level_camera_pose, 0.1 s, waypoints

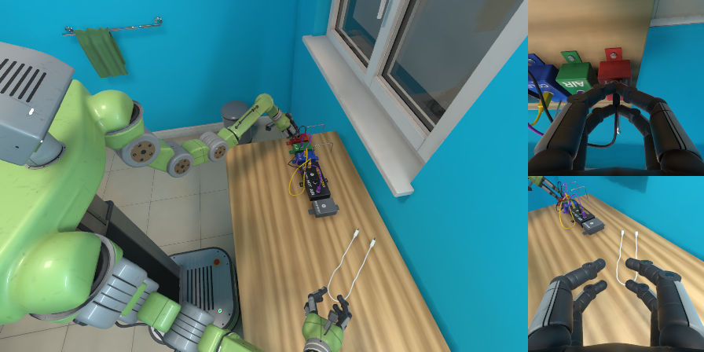R 160 751 124, 39 54 74, 89 0 -47, 27, tips 18 -22 147, 18 21 146, -18 22 147, -18 -22 147. L 130 861 907, 60 80 5, -7 -1 100, 0, tips 18 5 146, 18 -4 146, -18 -7 144, -18 9 144. Base. Camera 924, -3 80 60, 100 3 0
R540688281539554574589500453027t500500500i500500500m500500500r500500500 L532715477560580505493499600000t500500500i500500500m500500500r500500500 B500500500

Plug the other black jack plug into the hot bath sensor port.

R540688281539554575589500453027 L533715477559581504493500600000t500470479i500542466m500537473r500463473
